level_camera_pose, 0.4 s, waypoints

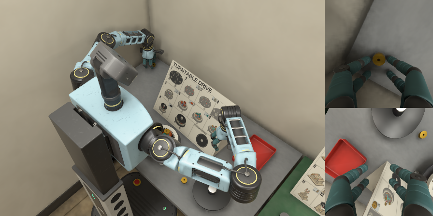R 223 1159 692, 0 100 0, -100 0 -2, 46, tips 19 -31 131, 19 31 131, -19 31 131, -19 -31 131. L -124 1291 1349, 2 100 7, -22 8 -97, 35, tips 19 25 131, 19 -26 131, -19 -26 131, -19 26 131. Base. Camera 1310, -3 79 61, 100 4 0
R556790423500600500400500498046t500500500i500500500m500500500r500500500 L469823587502600507478508403035t500500500i500500500m500500500r500500500 B500500500

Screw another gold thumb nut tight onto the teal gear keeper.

L469823587502600507479507403026t500496500i500504500m500504500r500496500
